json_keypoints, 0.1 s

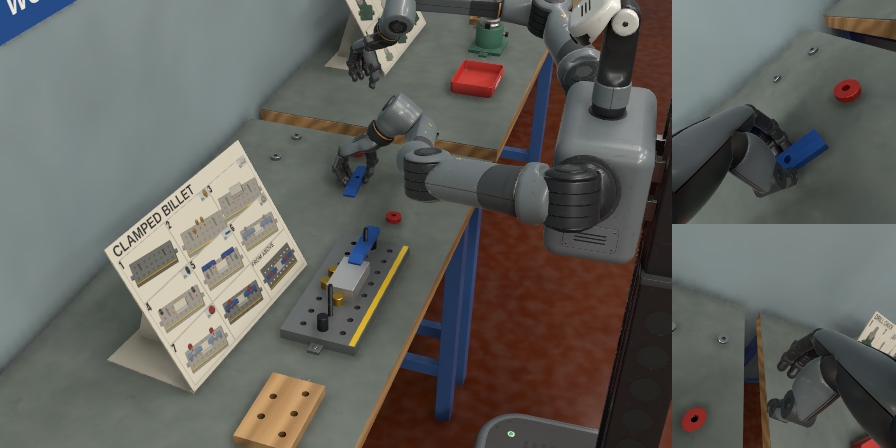R 630 -442 1030, 0 0 -100, 80 -59 0, 40, tips 17 18 123, 26 74 124, 6 75 124, -15 75 121. L 589 -230 877, 0 1 -100, -100 2 0, 23, tips 17 -28 123, 25 -67 124, 6 -67 124, -14 -67 121. Camera 77 1591 2025, 25 -79 -56, -96 -29 -1
{"right": {"points": [630.3, -442.6, 1150.2, 606.2, -424.3, 1030.3, 654.2, -459.8, 1030.1], "thumb": [16.5, 18.5, 123.1], "index": [26.0, 74.4, 124.4], "middle": [5.6, 74.8, 124.5], "ring": [-15.1, 75.2, 121.1]}, "left": {"points": [589.3, -230.5, 997.0, 567.4, -229.4, 877.1, 610.1, -230.1, 876.9], "thumb": [17.1, -28.0, 123.0], "index": [25.3, -66.8, 124.4], "middle": [5.6, -67.4, 124.0], "ring": [-14.4, -67.1, 121.2]}}

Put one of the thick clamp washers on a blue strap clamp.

{"right": {"points": [630.3, -443.1, 1149.9, 606.2, -424.7, 1030.0, 654.2, -460.3, 1029.8], "thumb": [16.6, 17.9, 123.1], "index": [26.4, 74.0, 124.3], "middle": [5.6, 74.9, 124.5], "ring": [-15.5, 75.2, 121.1]}, "left": {"points": [589.4, -230.7, 1004.8, 575.4, -229.9, 884.9, 602.3, -230.3, 884.7], "thumb": [21.1, -61.9, 109.0], "index": [23.3, -46.8, 117.4], "middle": [5.6, -56.4, 121.0], "ring": [-14.4, -61.2, 119.1]}}
